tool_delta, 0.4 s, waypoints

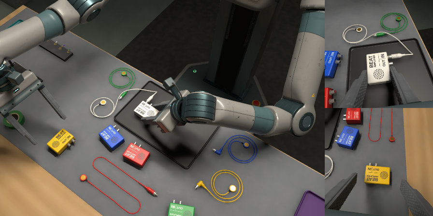R -347 785 424, 38 87 -31, -64 1 -77, 99. L -41 831 497, -51 77 39, 60 -1 80, 49. Camera 863, 0 85 53, 100 1 0

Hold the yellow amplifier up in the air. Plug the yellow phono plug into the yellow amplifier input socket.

R503499506503497494500 L496500506500500501490
